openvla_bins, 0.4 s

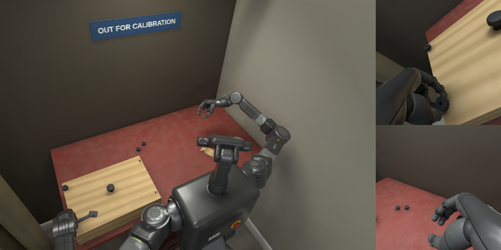R 83 -59 1416, -57 79 21, -68 -60 41, 22, tips 15 28 125, 24 66 125, 6 66 126, -10 41 66, -21 39 60. L -485 429 1029, -8 71 70, 56 61 -55, 4, tips 3 -33 124, 27 -60 125, 7 -45 69, -10 -42 62, -22 -41 55. Base. Camera 2026, 9 -71 -69

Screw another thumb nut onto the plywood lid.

128 128 128 128 128 128 59 128 128 128 128 128 128 128 128 128 128 128 128 128 128 128 128 128 128 128 128 128 19 120 141 130 135 116 131 128 128 128 128 128 128 128 128 128 128 128 128
